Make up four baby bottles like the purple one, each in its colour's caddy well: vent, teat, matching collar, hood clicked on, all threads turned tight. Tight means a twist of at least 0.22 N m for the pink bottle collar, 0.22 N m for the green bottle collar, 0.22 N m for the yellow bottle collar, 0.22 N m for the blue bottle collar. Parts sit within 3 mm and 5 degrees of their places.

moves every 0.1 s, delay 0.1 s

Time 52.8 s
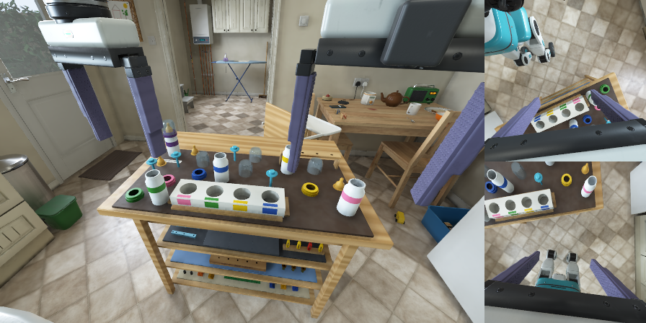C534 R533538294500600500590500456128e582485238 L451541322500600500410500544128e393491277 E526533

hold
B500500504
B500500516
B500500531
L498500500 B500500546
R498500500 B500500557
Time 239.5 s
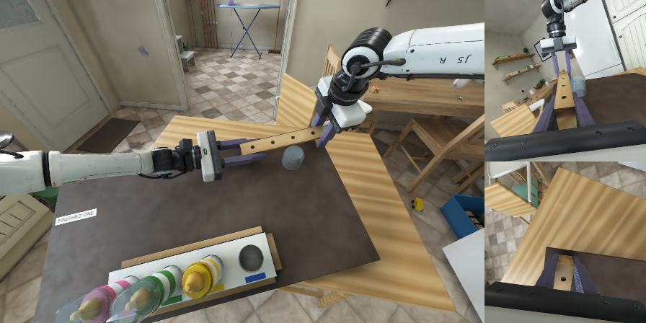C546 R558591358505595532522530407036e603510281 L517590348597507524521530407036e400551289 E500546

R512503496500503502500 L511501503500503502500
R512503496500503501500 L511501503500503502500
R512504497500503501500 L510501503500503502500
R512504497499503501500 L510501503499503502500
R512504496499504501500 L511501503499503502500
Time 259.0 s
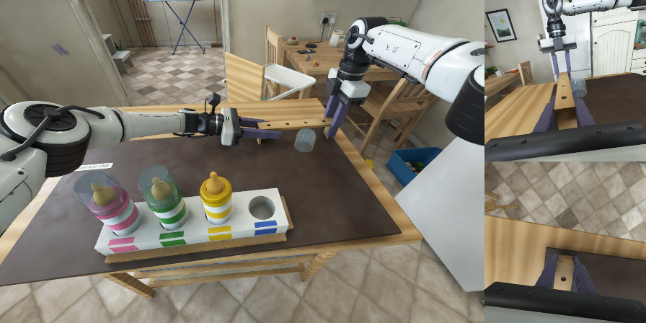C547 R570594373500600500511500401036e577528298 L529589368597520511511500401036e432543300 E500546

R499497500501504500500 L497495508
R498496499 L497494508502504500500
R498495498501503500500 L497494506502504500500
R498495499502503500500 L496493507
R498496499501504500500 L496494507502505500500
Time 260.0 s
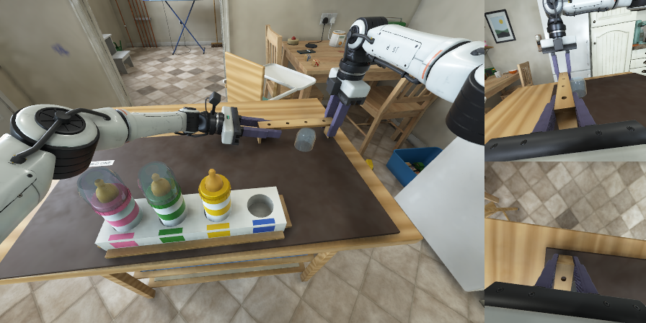C547 R571594373500600500508500400036e577528298 L529589368598519510510500400036e434544300 E500546

hold
R500499501
hold
R501499501 Le508497500
Le512494501
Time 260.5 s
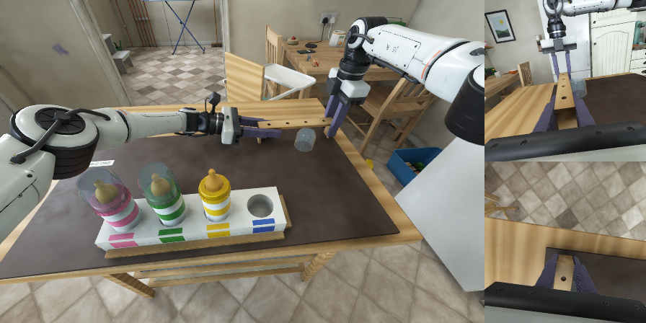C547 R571594373500600500509500400036e577528298 L529589368598519510510500400036e434544300 E500546

Le512493500
L500499500e512494501
Le512495501
hold
hold
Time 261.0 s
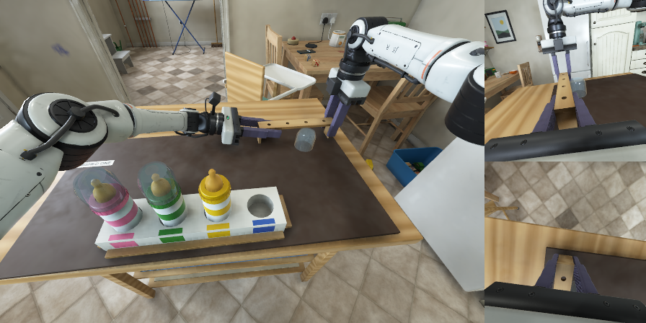C547 R571594373500600500509500400036e577528298 L529589368598519510510500400036e438540301 E500546

hold
R500500500500500500500
hold
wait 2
R500500500500500500500
hold
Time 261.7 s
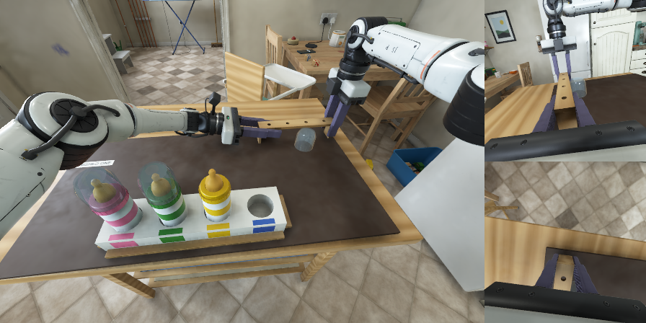C547 R571594373500600500510500400036e577528298 L530589368598519510510500400036e438540301 E500546

hold
hold
R500500500500500500520
hold
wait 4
R500499500
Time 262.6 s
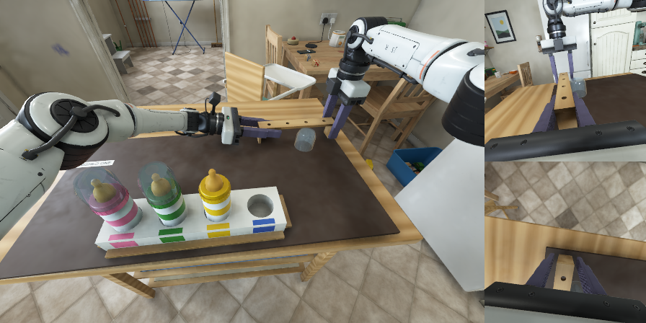C547 R571594373500600500510500400056e576528298 L530589368598519510510500400036e438540301 E500546

R500494501501501500500
R500488501501502500500
R499479500
R497472498
R494471497500502500500
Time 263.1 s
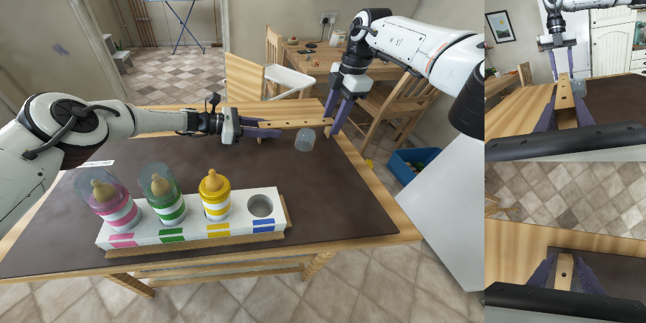C547 R570589373500600501508501400056e576525298 L529589368598519510510500400036e438540301 E500546

R492476495500505500500
R491486494500510500500
R492495495500515500503
R492500495500518500500
R492500495500518500505
